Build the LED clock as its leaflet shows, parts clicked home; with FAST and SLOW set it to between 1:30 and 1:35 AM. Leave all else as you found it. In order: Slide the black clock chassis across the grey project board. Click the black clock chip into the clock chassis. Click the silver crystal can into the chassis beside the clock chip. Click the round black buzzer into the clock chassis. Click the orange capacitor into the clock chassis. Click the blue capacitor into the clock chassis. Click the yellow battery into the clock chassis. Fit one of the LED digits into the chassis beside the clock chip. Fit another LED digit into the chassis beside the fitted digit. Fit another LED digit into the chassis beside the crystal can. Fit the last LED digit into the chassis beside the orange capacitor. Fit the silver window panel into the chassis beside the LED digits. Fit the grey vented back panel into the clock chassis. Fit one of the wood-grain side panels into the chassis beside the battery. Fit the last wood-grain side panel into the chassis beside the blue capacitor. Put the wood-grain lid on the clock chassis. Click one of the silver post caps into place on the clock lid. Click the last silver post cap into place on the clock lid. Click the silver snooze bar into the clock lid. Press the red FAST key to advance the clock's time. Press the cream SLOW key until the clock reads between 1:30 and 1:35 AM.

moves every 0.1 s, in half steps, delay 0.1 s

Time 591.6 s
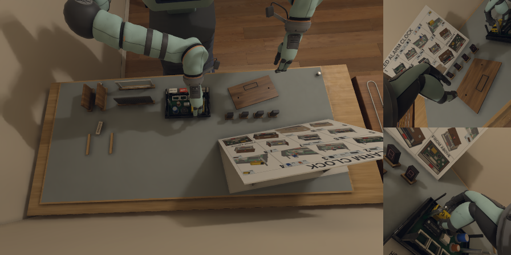C575 R496654312497600500501500400020t512524604i518556605m504557605e427584347 L564633338499600500505500600009t513476604i513446605m505464562e610583422

R497506502500498500500
R497504502500496500500
R497504502500496500500
R497504502500502500500
R496504500500508500500
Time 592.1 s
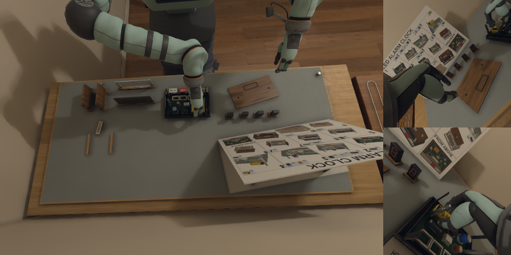C575 R496656312497600500504500400020t512524604i517557605m503557604e427585347 L564633338499600500505500600009t513476604i513446605m505464562e610583422

R496506500
R497508502500498500500
hold
hold
hold
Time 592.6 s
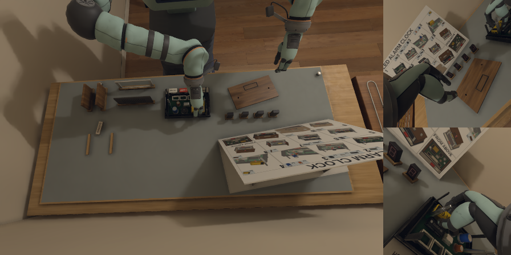C575 R497656312497600500502500400020t512524604i517557605m503557604e428585347 L564633338499600500505500600009t513476604i513446605m505464562e610583422

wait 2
R497496502
R497488502
R499486503
R499490503
hold
